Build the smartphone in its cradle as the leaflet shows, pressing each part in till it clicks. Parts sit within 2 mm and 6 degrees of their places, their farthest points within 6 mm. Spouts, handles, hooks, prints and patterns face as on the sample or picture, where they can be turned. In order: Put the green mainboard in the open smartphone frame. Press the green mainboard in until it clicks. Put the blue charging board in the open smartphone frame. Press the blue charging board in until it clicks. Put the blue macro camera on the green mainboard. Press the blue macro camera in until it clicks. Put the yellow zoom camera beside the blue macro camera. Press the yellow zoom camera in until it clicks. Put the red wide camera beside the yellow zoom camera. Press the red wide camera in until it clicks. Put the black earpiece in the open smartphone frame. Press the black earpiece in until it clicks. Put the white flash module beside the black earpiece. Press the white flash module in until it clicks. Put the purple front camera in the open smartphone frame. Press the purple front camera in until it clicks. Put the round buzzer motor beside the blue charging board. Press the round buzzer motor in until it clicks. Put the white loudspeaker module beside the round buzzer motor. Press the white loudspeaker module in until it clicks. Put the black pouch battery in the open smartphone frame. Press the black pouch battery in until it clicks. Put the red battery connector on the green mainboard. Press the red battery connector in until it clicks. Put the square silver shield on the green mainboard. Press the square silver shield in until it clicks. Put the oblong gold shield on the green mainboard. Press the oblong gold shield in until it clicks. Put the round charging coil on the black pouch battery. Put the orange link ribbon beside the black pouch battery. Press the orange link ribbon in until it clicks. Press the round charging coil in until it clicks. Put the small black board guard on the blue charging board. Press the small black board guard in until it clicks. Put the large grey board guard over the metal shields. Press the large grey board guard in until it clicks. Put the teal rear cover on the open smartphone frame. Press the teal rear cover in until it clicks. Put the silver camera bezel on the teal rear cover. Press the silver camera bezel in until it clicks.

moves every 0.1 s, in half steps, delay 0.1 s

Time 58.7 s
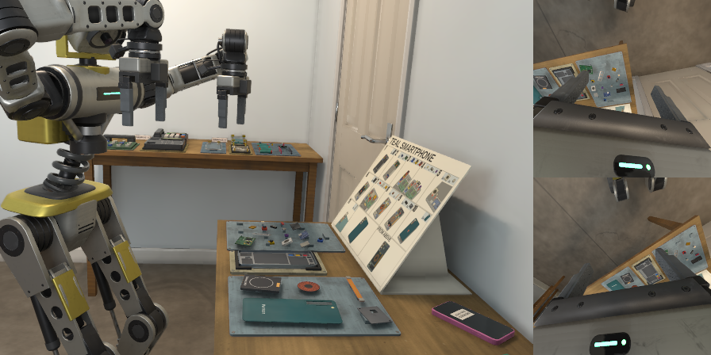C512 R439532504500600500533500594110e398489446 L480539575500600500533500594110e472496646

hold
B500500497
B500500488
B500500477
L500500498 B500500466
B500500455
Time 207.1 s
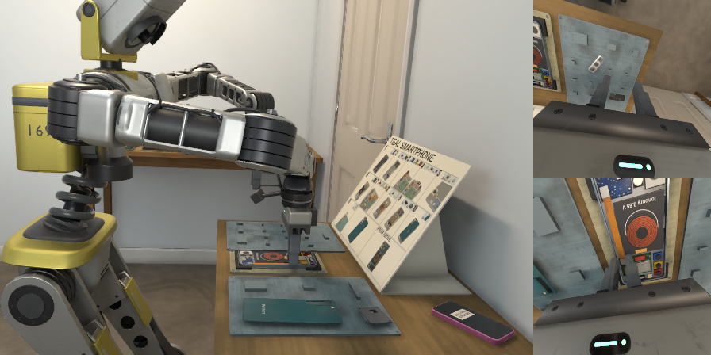C512 R521603498500600500491500600013e502528431 L498578563500600500490500600040e455511620

R471484488
R455488484
R457500483
R466512487500502502500
R480516492
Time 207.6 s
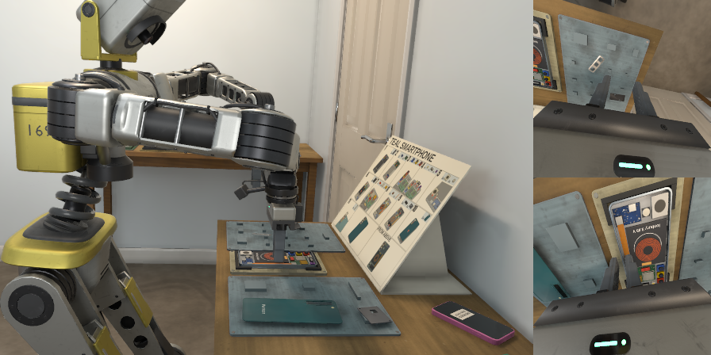C512 R512601495501600500491500600013e502526427 L498578563500600500490500600040e455511620

R493512497
R498512500
R500514500
R500518498
R501522498
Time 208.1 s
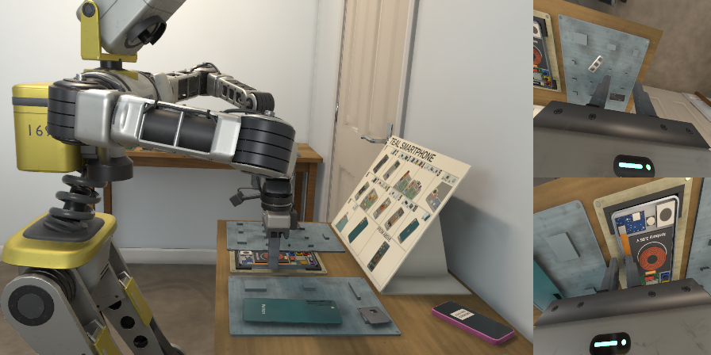C512 R510605494500600500492500600013e501528426 L498578563500600500490500600040e455511620

R501530496
R501538494
hold
hold
hold
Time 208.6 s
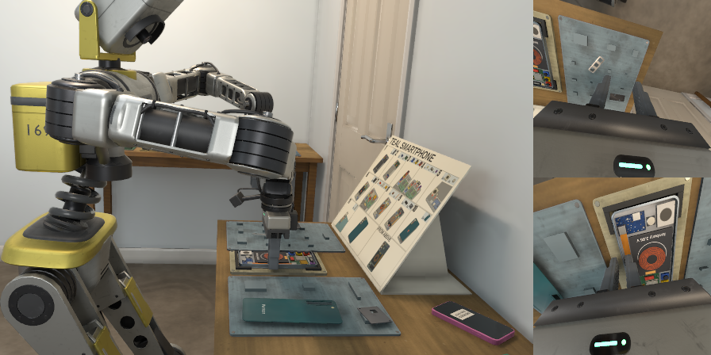C512 R510605494500600502491498600013e501529425 L497578563500600500490500600040e455511620

hold
hold
hold
hold
hold
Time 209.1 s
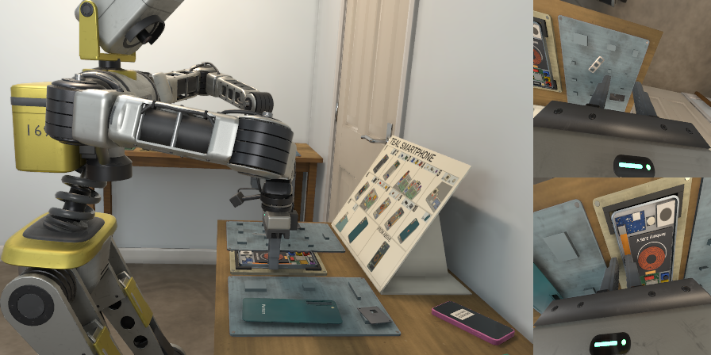C512 R510605494500600502491498600013e501529425 L497578563500600500490500600040e455511620

hold
hold
R499518496
R500498498498500500500
R506484492
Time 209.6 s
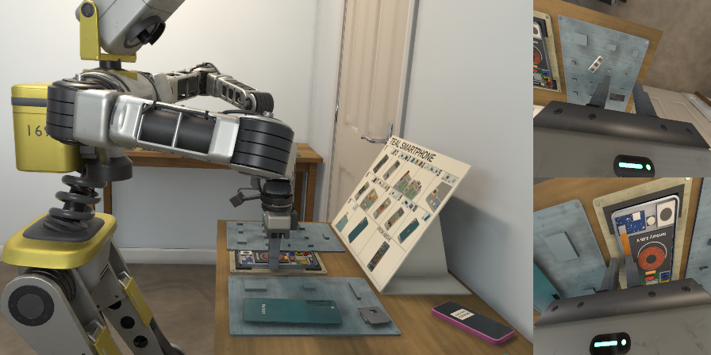C512 R510605494499600502491498600013e501529425 L498578563500600500490500600040e455511620

R517472484500500498540
R528472471500498498540
R541478458500496500533
R555482444500494500500
R563486434500492500500
